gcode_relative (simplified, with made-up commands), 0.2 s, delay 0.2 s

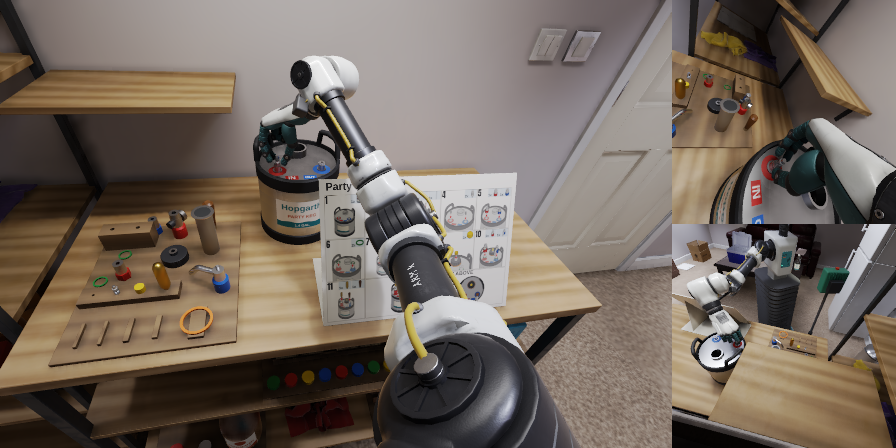R 539 -565 226, 7 4 -100, 97 21 7, 16, tips 15 31 124, 23 62 125, 6 62 125, -10 40 66, -21 39 60. Base. Head -56 38. Camera 83 -78 608, 38 -65 -65, -83 -56 7

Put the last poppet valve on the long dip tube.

G91 G1 X8.5 Y26.1 Z-3.6 A0.0 B0.0 C0.0 S20.2
